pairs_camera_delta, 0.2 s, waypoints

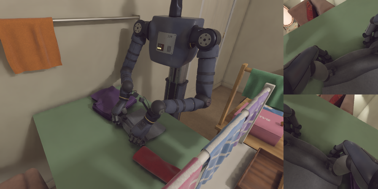R -115 169 899, 21 89 41, -76 41 -50, 12, tips 16 38 121, 21 64 124, 4 67 124, -13 65 121, -28 67 110. L -30 229 805, -10 68 72, 77 -41 50, 13, tips 16 -38 121, 21 -64 124, 4 -67 124, -13 -65 122, -27 -67 110. Base. Camera 1441, 3 -85 -53

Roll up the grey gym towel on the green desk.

R: position x=+3 y=-1 z=+2 rotation rx=-1.9 ry=-1.3 rz=+2.0 grip=+9 thumb thumb_x=-1 thumb_y=-8 thumb_z=+2 index index_x=+0 index_y=+3 index_z=+1 middle middle_x=+0 middle_y=+1 middle_z=+1 ring ring_x=+0 ring_y=+2 ring_z=+0 little little_x=+0 little_y=+2 little_z=+0 | L: position x=+3 y=-1 z=+2 rotation rx=-2.1 ry=-1.2 rz=+1.8 grip=+8 thumb thumb_x=-1 thumb_y=+9 thumb_z=+3 index index_x=+0 index_y=-2 index_z=+0 middle middle_x=+0 middle_y=+0 middle_z=+1 ring ring_x=+0 ring_y=-2 ring_z=+0 little little_x=+0 little_y=-2 little_z=+0
